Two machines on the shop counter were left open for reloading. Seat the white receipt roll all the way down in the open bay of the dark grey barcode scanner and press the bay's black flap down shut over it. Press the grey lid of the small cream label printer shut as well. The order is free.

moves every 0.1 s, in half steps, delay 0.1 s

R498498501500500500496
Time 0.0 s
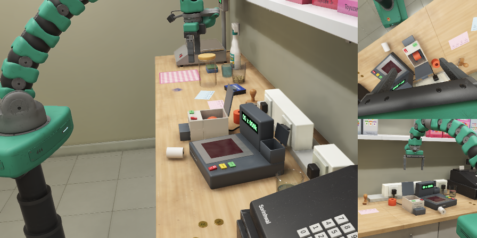C523 R510581581500600500523500597110e454503565

R508500498499498498500
R519508498499496494486
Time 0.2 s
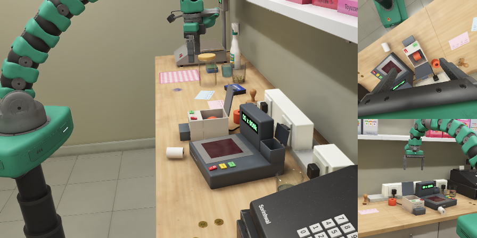C523 R511581582500600500523500597110e454503565

R535518495499494489500
R550528490499492487488
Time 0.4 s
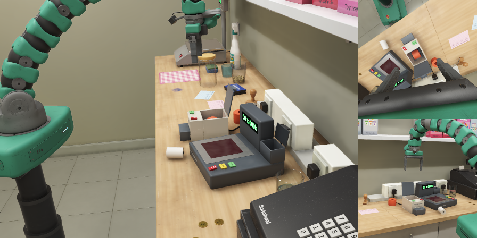C523 R514583581503600500521499598096e454504566

R565538488499490483500
R577544486499486478488
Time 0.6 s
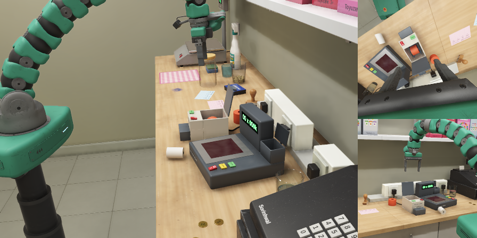C523 R520586580508600500518499598084e457507566

R582544486498486477500
R583546488498486477491
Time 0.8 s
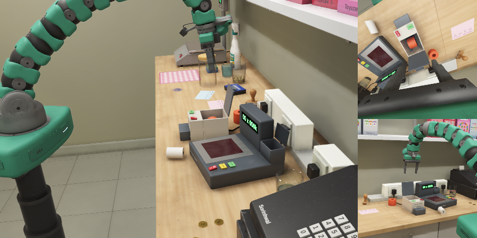C523 R529591578516599500513498599072e460512566

R576550487499486478500
R569550488499486478497
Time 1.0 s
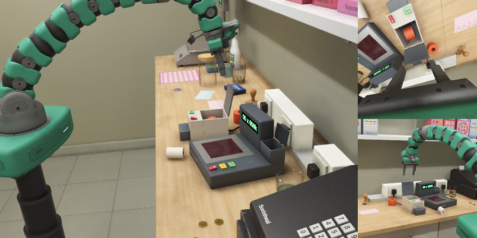C523 R538597577523597500507499600063e464517566

R556550492499486478500
R538552496498488481500
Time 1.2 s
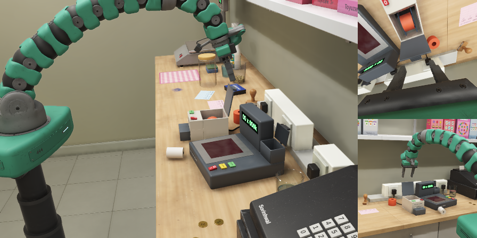C523 R546602576530595500502499600060e467522565

R519544498500492485500
R509532500501494488500
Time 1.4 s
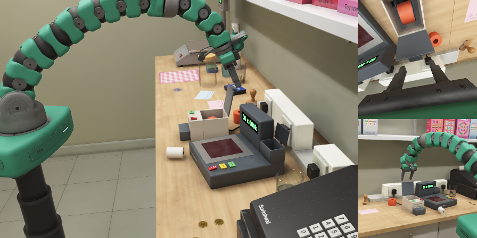C523 R549608575536593501498500600060e469526564

R502520499499496494500
hold
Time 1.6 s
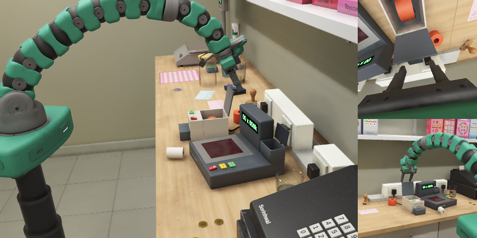C523 R550611575539592502496500600060e469528564

hold
hold
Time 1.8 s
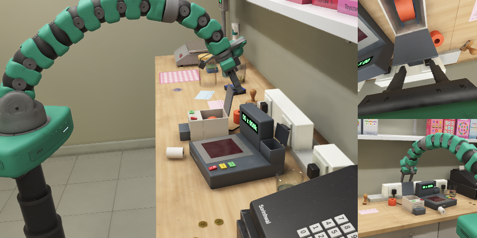C523 R550612575539592502496500600060e469528564

R498498501
hold
R498496501
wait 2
R496496500
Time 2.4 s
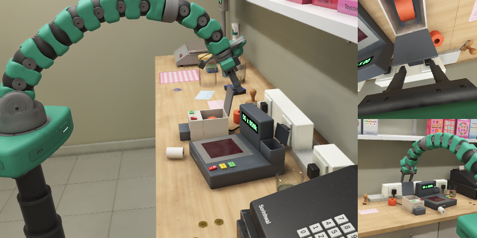C523 R550612576540592502496500600060e469528564

R484496499
R469496499
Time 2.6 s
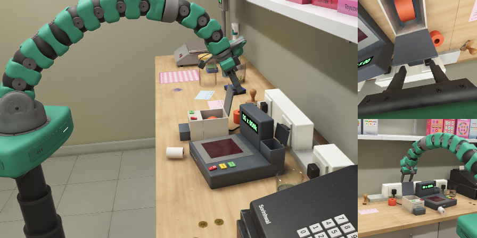C523 R550612576540592502496500600060e469528564

R451496499
R437498498
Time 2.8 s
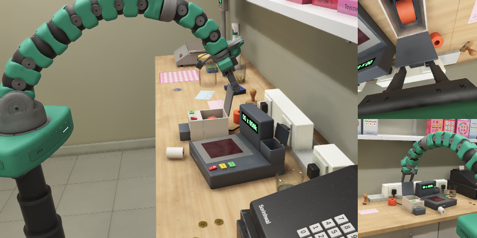C523 R548612575540592502496500600060e467526563

R432506496502500504500
R435512497500500504500
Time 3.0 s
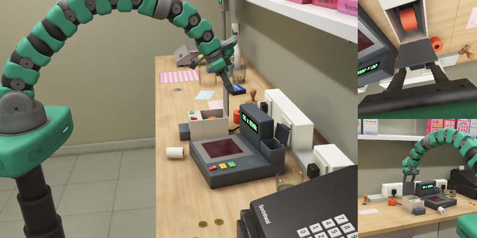C523 R542611575540592501496500600060e463522562

R437522498500500504500
R440534499
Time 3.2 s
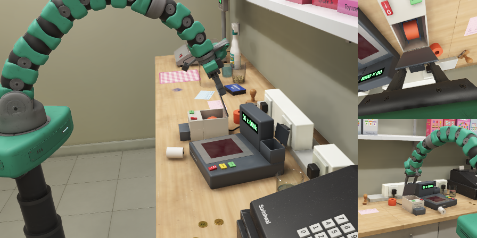C523 R533613575539592501496500600060e459519561

R448542498500500504500
R457546498
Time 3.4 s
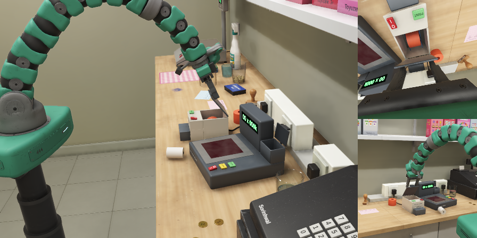C523 R527617574538592501496500600060e456518561

R471550498
R478548499501500502500
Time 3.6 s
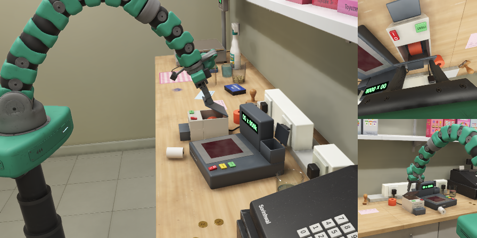C523 R522623574537593501496500600060e456520562

R487536501
R493522499
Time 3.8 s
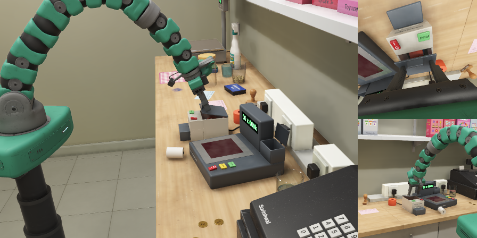C523 R520629574537593501496500600060e456523563

R496516500
R498514501
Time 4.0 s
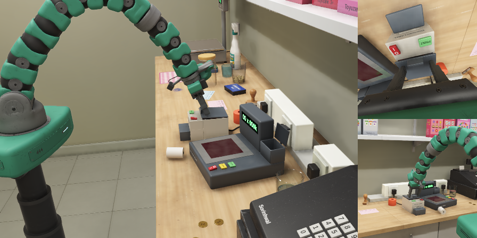C523 R519632574537593501496500600060e457525563

R498510501
R500498500500500500500
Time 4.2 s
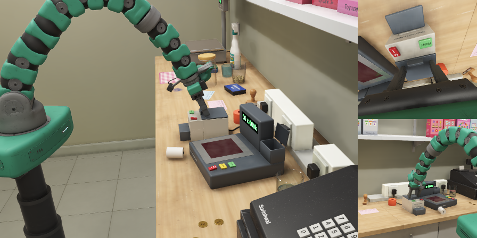C523 R519632574537593502496500600060e457525563

R500498500
hold
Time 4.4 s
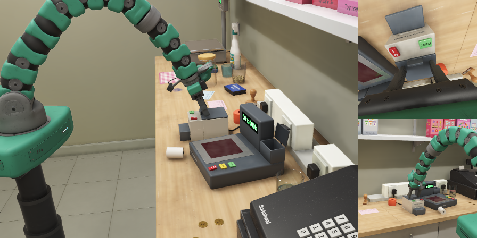C523 R519632574537593502496500600060e457525563

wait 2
R499486498500496500503
R496472495500490500507
R491462491500482500500
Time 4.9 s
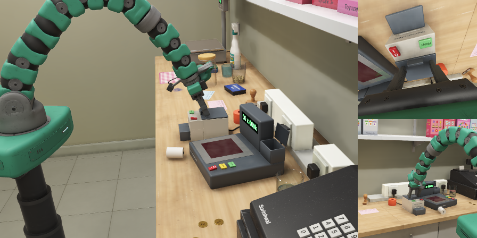C523 R519632574537593502495500600060e457525562

R487460486500476500500
R483470477500470500500
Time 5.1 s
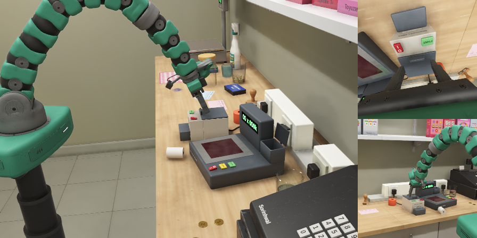C523 R518628573537593504488500599067e455522558

R477486469498468501500
R472496462499466503500
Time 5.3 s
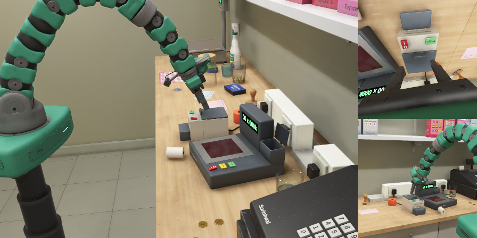C523 R516624571536593508477500597067e453519552

R471500461499466503500
R473504460500466500500
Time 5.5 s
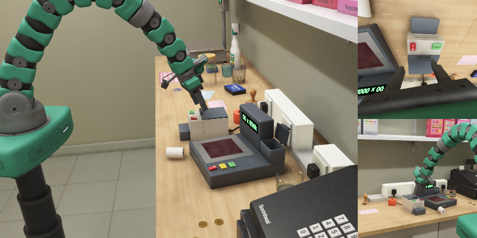C523 R513624567534593512465500594067e452519544

R473506460500466500500
R471506461499466503500
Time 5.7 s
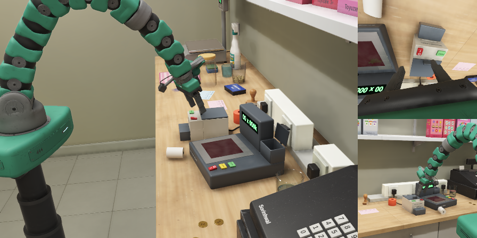C523 R510625562533593517453501588067e451520535

R471506461499466503500
R470506459498466501500
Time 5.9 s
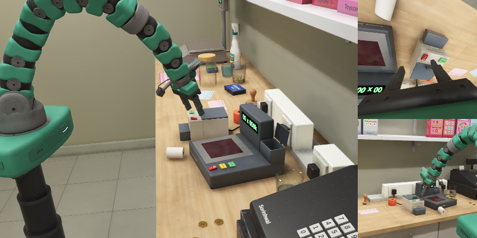C523 R507626558530593520442501581067e449521527

R472504458498466501500
R471504461499466503500
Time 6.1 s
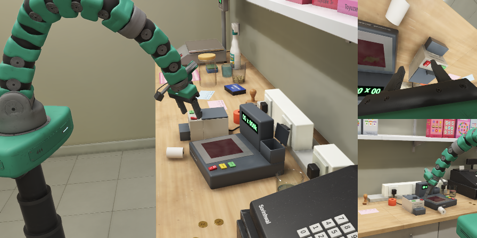C523 R504627553527593524431501573067e447524519

R471506461501466502500
R471506461498466501500
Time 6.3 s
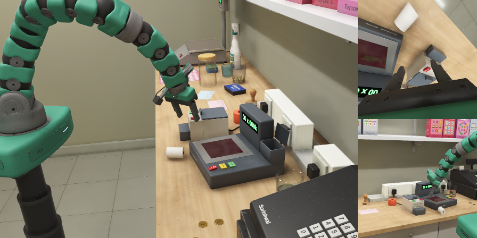C523 R500628548523594527422501563067e444526512

R469508457498466501500
R469512457499466503500
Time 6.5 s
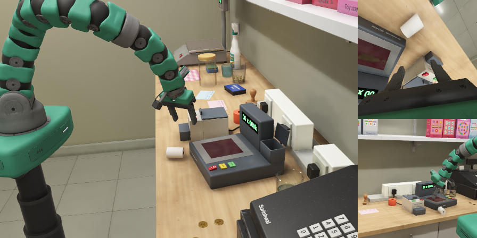C523 R497629544519594530415501552067e442529506

R468518460499466503500
R472524462498470501500
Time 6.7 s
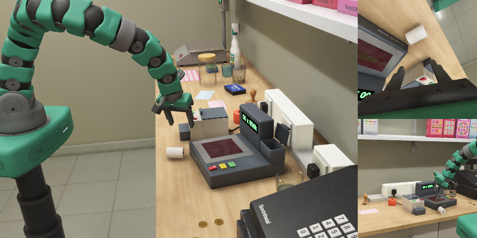C523 R494630539515594532409501540067e439532501

R473528466499476503500
R479526474499482503500
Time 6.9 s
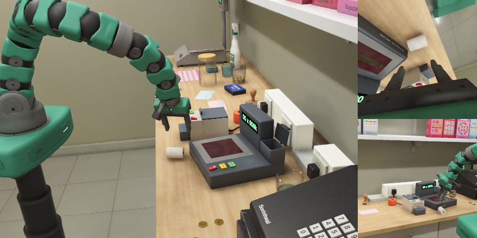C523 R491633535511594533404501529067e438535497

R488518484498488501500
R493506494
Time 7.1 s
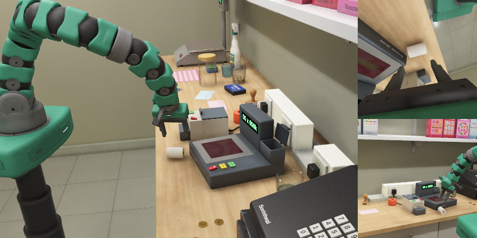C523 R488636532508594534402500522067e437538495

R497500499
Re530466513
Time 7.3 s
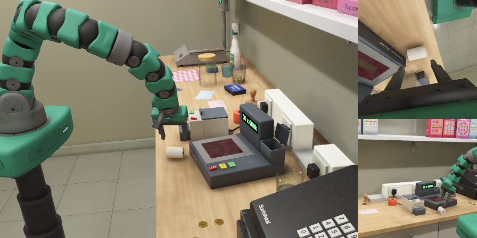C523 R488637531507594534402500520067e437538495

hold
hold
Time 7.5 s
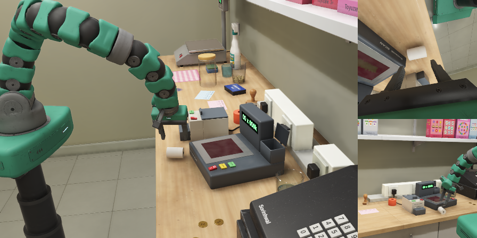C523 R488637531507594534402501519067e439536496

R496498500
hold
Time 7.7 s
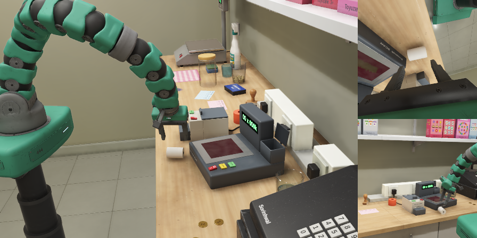C523 R488637531507594533402500520067e441534497

R498502501
R498514501
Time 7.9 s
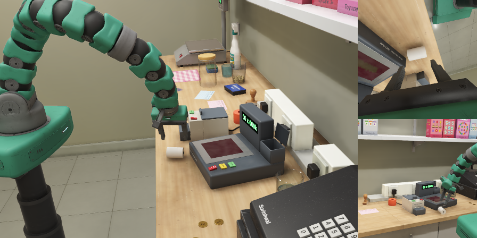C523 R488637531507594533402501520067e441534496

R497528503
R498538505500498500500
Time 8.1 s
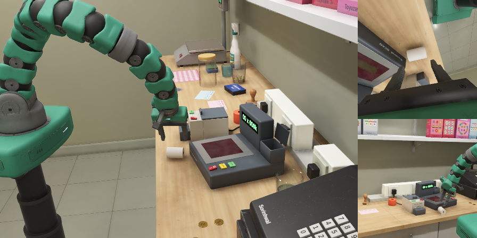C523 R488638531507594533402500520067e441535496

R500540504
R500534504
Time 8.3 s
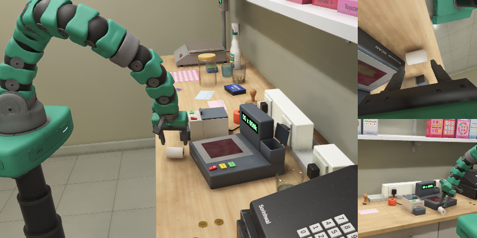C523 R487644532507594534402500519067e443538497

R498524505
R497512503
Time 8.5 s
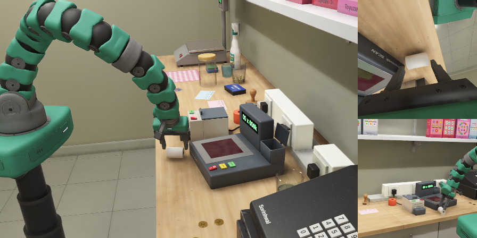C523 R488648532507594534402500519067e444541497

hold
R500498500500500500485
